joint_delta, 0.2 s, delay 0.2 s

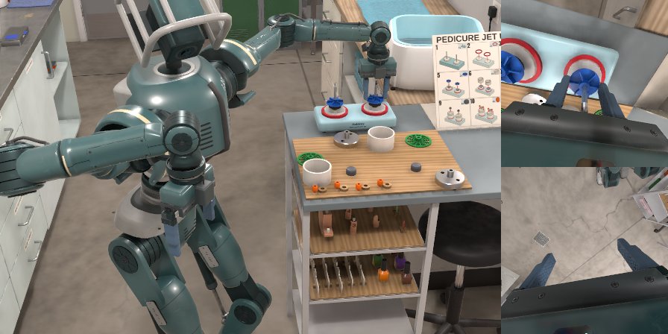R joints 14 111 10 120 -60 100 -148, 300 -376 291, 0 0 -100, 0 100 0, 110. L joints 78 94 -83 69 92 -86 -84, 312 685 97, 0 0 -100, 86 51 0, 51. Torso joints 428. Base. Camera 873 -1181 1040, -41 74 -53, 89 46 -4

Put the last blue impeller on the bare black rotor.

L499498498494506501495515 B500500500
